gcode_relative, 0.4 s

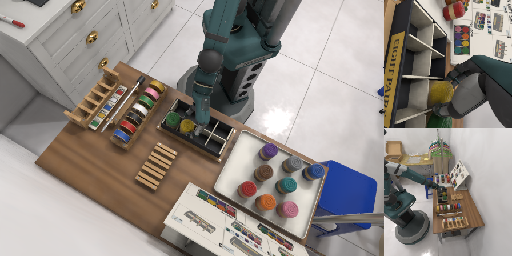R 423 396 870, 52 -6 -85, 11 99 -1, 44, tips 15 18 124, 21 77 126, 4 76 125. Base. Camera 589 676 1632, -21 -32 -92, -91 40 7

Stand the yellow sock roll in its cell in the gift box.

G91 G1 X-0.2 Y-0.6 Z-2.0 A0.1 B0.1 C0.1 S53.0
M100 (thumb) -1.1 -16.3 1.3
M100 (index) 0.8 12.7 1.1
M100 (middle) -0.1 8.5 1.1
